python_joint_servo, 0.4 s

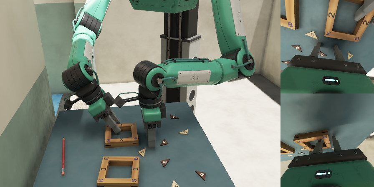R joints 50 -13 -59 40 -114 83 87, 567 181 19, -35 35 -87, -72 -70 1, 34. L joints 18 26 -20 93 31 -101 154, 550 309 12, -1 0 -100, -71 -70 1, 46. Torso joints 770. Camera 1088 721 492, -69 -58 -43, -63 78 -3
right.servo_j([0.875, -0.223, -1.023, 0.702, -1.990, 1.443, 1.524])
right.gripper.move(0.034)
left.servo_j([0.311, 0.457, -0.349, 1.622, 0.533, -1.763, 2.688])
left.gripper.move(0.046)
torso.move(0.770)

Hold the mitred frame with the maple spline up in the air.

right.servo_j([0.874, -0.223, -1.024, 0.703, -1.991, 1.442, 1.524])
left.servo_j([0.390, 0.474, -0.346, 1.637, 0.579, -1.846, 2.628])
